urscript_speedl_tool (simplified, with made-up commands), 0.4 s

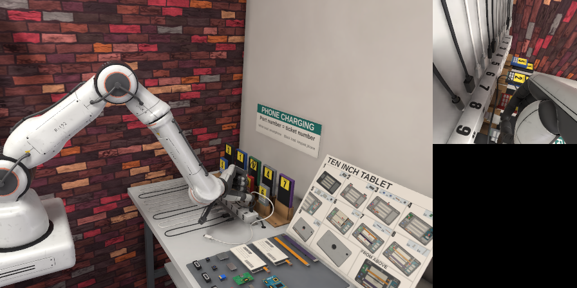R 146 590 1157, 85 43 30, -30 -8 95, 0, tips 22 57 156, 27 74 157, 9 61 99, -14 58 89, -31 57 80. Base. Camera 662, 1 32 95, 100 -3 0

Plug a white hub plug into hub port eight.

speedl(in_tool([0.006, -0.005, -0.025, -0.13, -0.08, -0.17]), a=5)
rq_move(255)
set_thumb([0.000, 0.000, 0.000])
set_index([0.000, 0.000, 0.000])
set_middle([0.000, 0.000, 0.000])
set_ring([0.000, 0.000, 0.000])
set_little([0.000, 0.000, 0.000])
set_base([0.000, 0.000, 0.000])
